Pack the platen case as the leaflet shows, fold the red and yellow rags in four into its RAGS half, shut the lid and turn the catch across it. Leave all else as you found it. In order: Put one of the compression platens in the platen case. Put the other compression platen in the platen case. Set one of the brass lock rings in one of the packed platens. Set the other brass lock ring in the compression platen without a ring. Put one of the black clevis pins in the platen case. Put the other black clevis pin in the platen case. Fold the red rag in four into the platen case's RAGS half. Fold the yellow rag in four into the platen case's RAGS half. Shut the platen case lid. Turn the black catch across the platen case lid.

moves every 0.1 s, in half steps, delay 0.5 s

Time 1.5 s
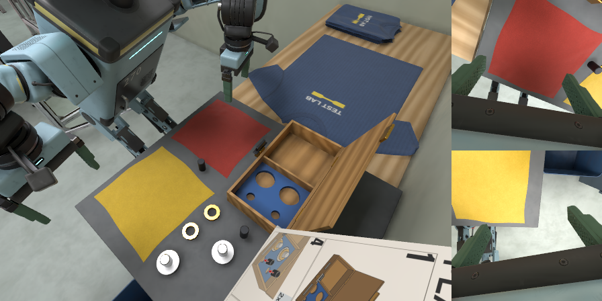C555 R427598295500600500458500409110e353558310 L508612383500600500457500410110e514569460

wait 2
R498502500
R496504499502502499500
R494506499503504497500
R492510498505506497500
R492512500505508497500
R492514500507508498500
R493518502507508496500e488534491
R495522503509508496500e489542487
R497524505509508496500e491542487
R500524508512508495500e493544488
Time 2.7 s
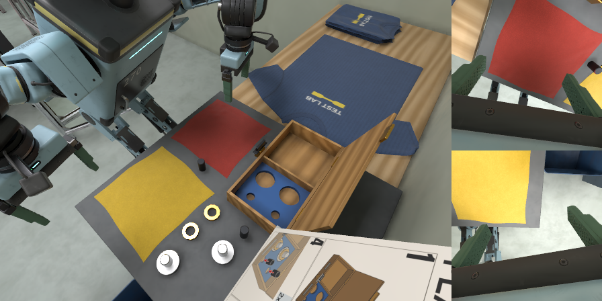C555 R426599295502600503455503411110e352561309 L508612383500600500457500410110e514569460

R503524511512508495500e497548487
R509526513511506497500e501548486
R514528518511504497500e506548485
R520526521511502497500e517550481
R525522525511502497500e523548481
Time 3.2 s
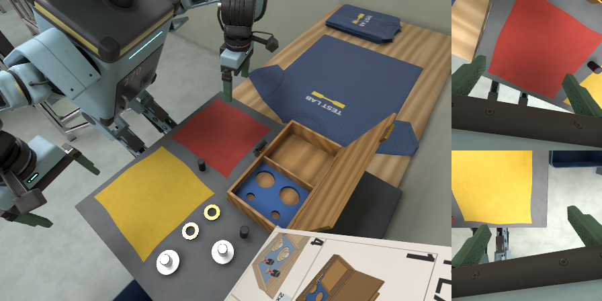C555 R424604296506599510449512415110e349570307 L508612383500600500457500410110e514569460

R530520528511500498500e527544480
R534516531508498500500e535536482
R537514534506496499500
R539510536504494499500e545532482
R541502536502494500500e550522481 Le498498500
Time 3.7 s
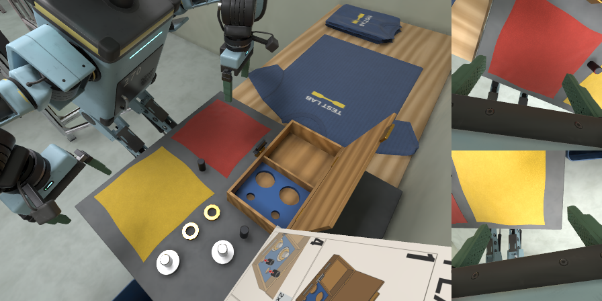C555 R427612300511597520445523419110e350583303 L508612383500600500457500410110e514569460

R540500538500492502500e552512482
R543496543497492503500e560504483 Le500502500
R540492540495492503500e555498486
R535490535493492502500e552492490
R531488534491492504500e551486492 Le500498502
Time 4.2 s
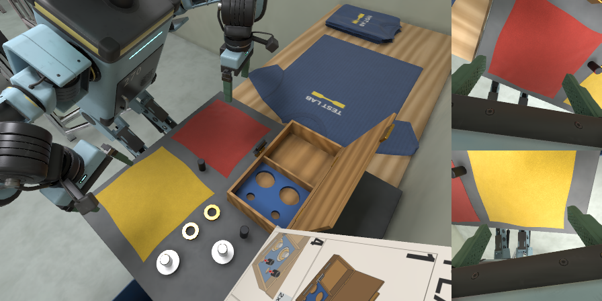C555 R437616308511596527448529420110e360594298 L508612383500600500457500410110e514568460

R527486533489494503500e549480493
R524484530487494503500e544478498 Le500502500
R521484526487494503500e541474500
R517486523487496503500e537472501 Le498496500
R514488520487498503500e530470503
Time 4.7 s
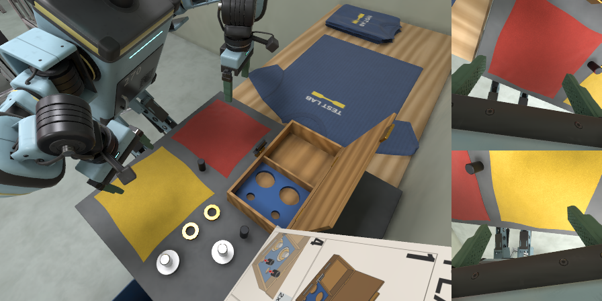C555 R447615319507597525453525415110e375595294 L508612383500600500457500410110e514568460

R510488517487498503500e526476502
R511486513489498502500e524474504 Le502504500
R508490510491498502500e519478505
R506492508492500500500e514484503
R504492507492500500500e512486503
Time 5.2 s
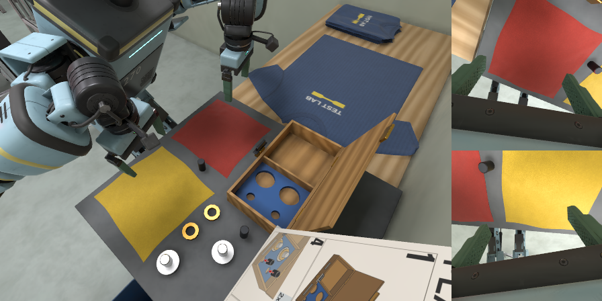C555 R453611326502599513457513411110e387588293 L508612383500600500457500410110e514568460

R503494505e506490501
R501498502e503492503
Re500494502
hold
R500500500498500500500
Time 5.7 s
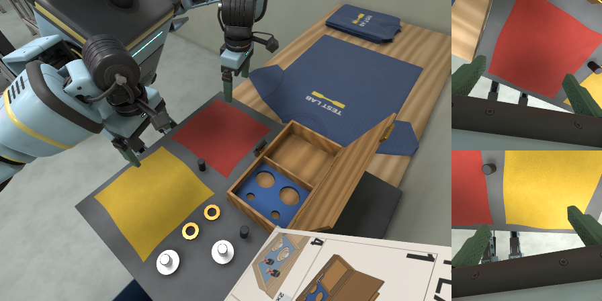C555 R456608330500600503457502410110e393582294 L508612383500600500457500410110e514569460

hold
R500500500500500500500 B501500499
B507497489
B518493473
B529488456
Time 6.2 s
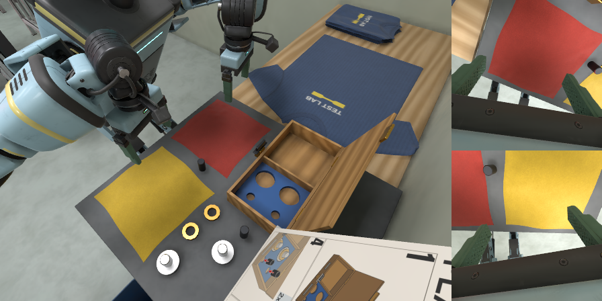C555 R456607330500600501458501409110e394580295 L508612383500600500457500410110e514569460

B536484445
B538483441
B534485446
B526488459
B514494478
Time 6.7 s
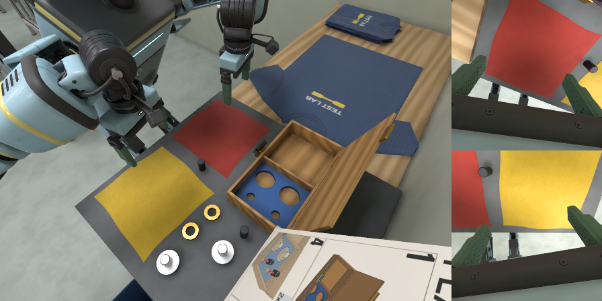C555 R454606326500600500454500411110e391580292 L508612378500600499454499411110e517569453

hold
hold
hold
hold
hold
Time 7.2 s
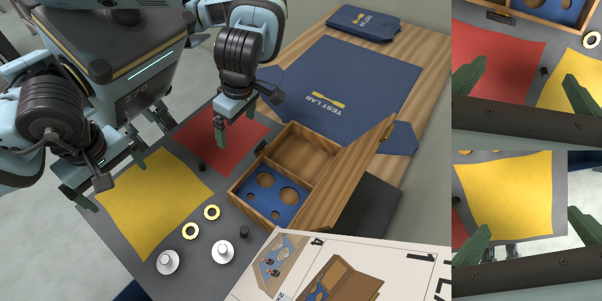C555 R443607300500600500438500422110e374580281 L506612340500600500437500422110e529569414

hold
hold
R525514492497500497493 L509502523500484500493
R550530479495500495482 L518508543500468500483
R571540472494500492500 L526510562500456500500
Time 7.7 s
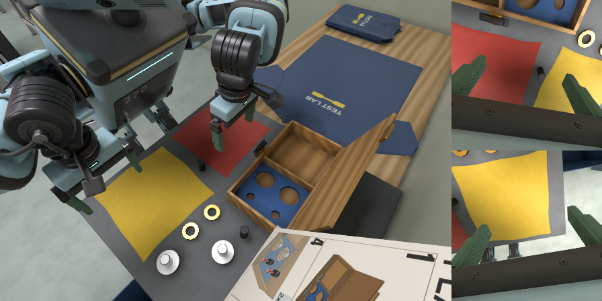C555 R442607300500600500437500422110e373580281 L505612339500600500437500423110e530569412

R582544468492502490488 L530510573500448500490
R584546467490502489500 L531510577500444500500
R584548467490502489489e550510498 L531512577500444500490e531496577
R585548465491502487500e549510500 L531512575502444500500e524494578
R585546465491500487489e553516500 L531510577501444502489
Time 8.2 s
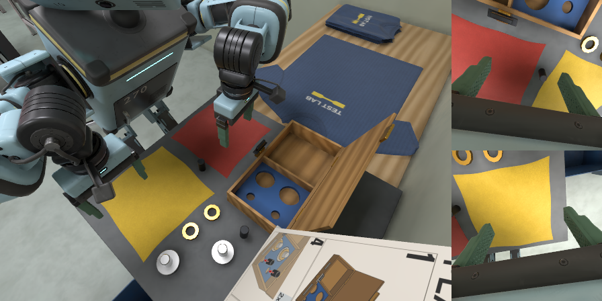C555 R448610298502600498437500422093e377580280 L507613343500600500446500416093e533569416

R585546465492500490500e555520501 L529510577500444502500
R584546467492502490493e556514505 L531510575500444500490
R573540472492502490500 L531512575502444500500
R553530478494500492500 L531512577502444500490
R529514489495500495500 L529510577500444500500
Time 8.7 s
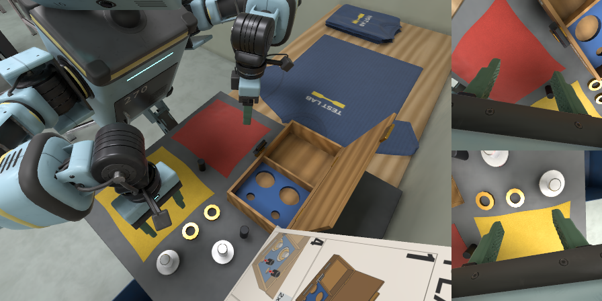C555 R470623288511599490435500424070e391584279 L516616364501600500495500400073e542568437

L528510573500448500494
R500500500 L524508561502456500500e494506567
L520508546502466500500
L508504525502482500500
hold
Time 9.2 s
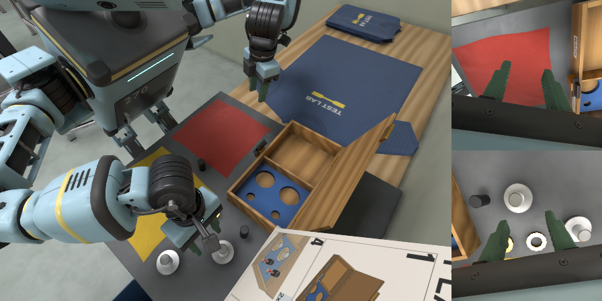C555 R490634280518597484435500424052e404588280 L524619385500600500547500412042e546570460

L500500500500500500500
hold
R502502500
R515512499
R526526496
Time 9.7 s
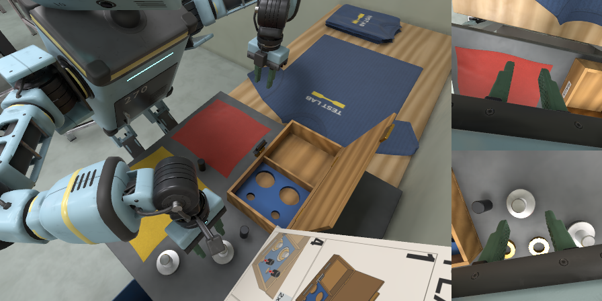C555 R492634280519597483435500424052e405588280 L530621400500600500576500435036e545572476

R524540493
R515548489
R508542494
R502530499
R500514500
R500504500
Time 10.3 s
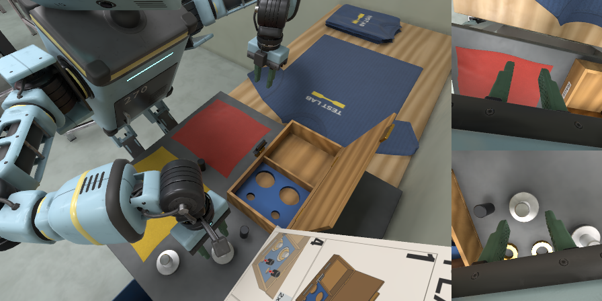C555 R494637279520597483435500424052e408590281 L530621400500600500576500435036e545572476

hold
hold
R500500500500500500460
R500500500500500500460
R500500500500500500460
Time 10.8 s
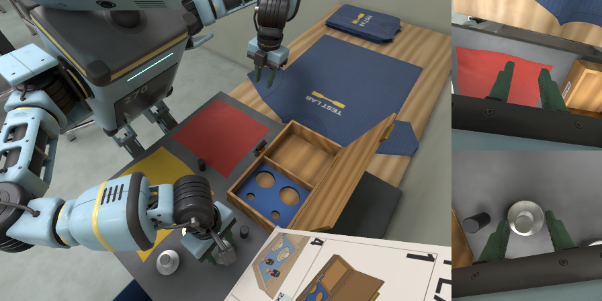C555 R497646278519597483435500424052e409594281 L530621400500600500576500435036e545572476

R500500500500500500468
hold
hold
R498496500
R500472500
R502440500
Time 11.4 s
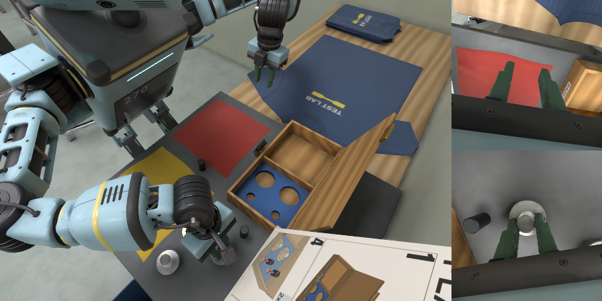C555 R497646278520597483435500424023e410594281 L530621400500600500576500435036e545572476

R509416506e505458505
R515408516e519452509
R536432539e541464516
R555468563500500500500e560484523
R569482572e571486531
R569496574e574494536
R569498572e572496542
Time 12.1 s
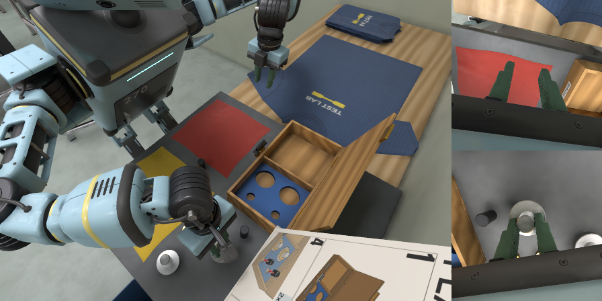C555 R497636278519597483435500424023e410589281 L530621400500600500576500435036e545572476

R571498571e573496546
R575498565e575494555
R580498560e575496563
R585500547e577500574
R583506532e572506579
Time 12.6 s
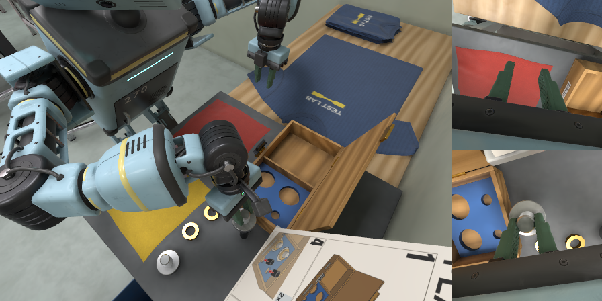C555 R512626294519597483435500424023e426584289 L530621400500600500576500435036e545572476

R564524517e551518562
R537544509e530522536
R516552502
R504546499500498498500
R498534500
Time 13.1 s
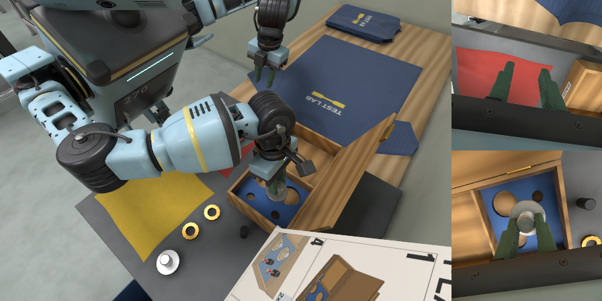C555 R533626311519597483435500424023e448583305 L530621400500600500576500435036e545572476

hold
hold
R498498501
hold
hold
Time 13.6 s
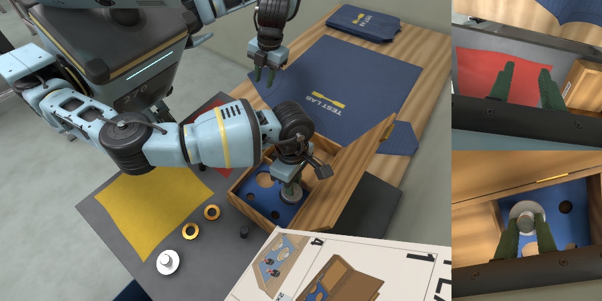C555 R543638314520597484435500424023e456589315 L530621400500600500576500435036e545572476

hold
R501500504
R502502507
R502504509
R501506504
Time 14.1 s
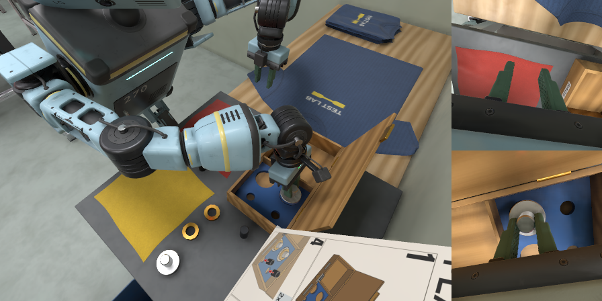C555 R543639313520597484435501424023e456590314 L530621400500600500576500435036e545572476

R500508502
R500510500
R500508500
R500508500
R500508502
R500510500
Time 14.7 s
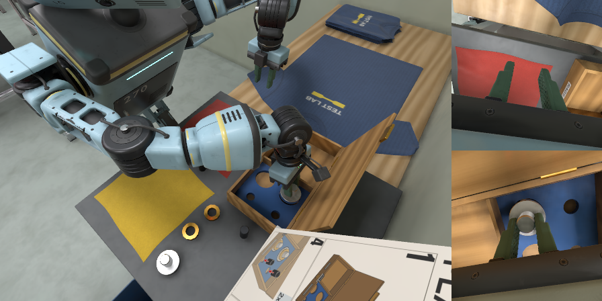C555 R544640315520597484435501424023e456591315 L530621400500600500576500435036e545572476

R500508500
R500506500
R500504502
hold
R500498500500500500500
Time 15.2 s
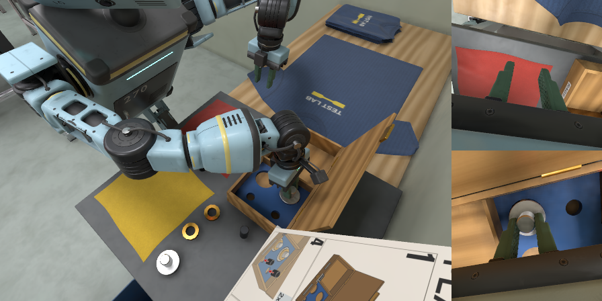C555 R544644315520597484435501424023e456593315 L530621400500600500576500435036e545572476

hold
hold
hold
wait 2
R500498502500500500513 L495494503500498500500
R500496502 L490488506
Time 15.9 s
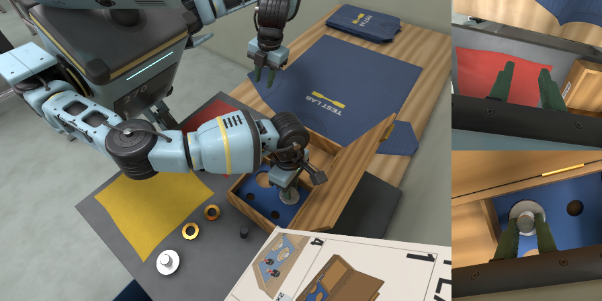C555 R544645315520597483435500424023e456593315 L530621400500600500576500435036e545572476

R500472502 L492490506
R494444499
R470434489502500500500
R443440480503500503500
R418460472505500505500
R407478469505500505504e426486425
R404490465505500505500e422488430
